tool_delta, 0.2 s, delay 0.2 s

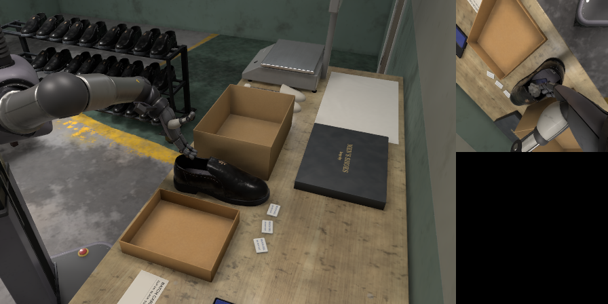R -81 572 824, 94 5 -35, -5 100 2, 81, tips 13 -31 89, 18 110 90, 3 111 91, -11 111 88. Camera 750, 1 60 80, 100 -1 0

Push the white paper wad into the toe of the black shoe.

R496540535469489497500t500500500i500500500m500500500r500500500
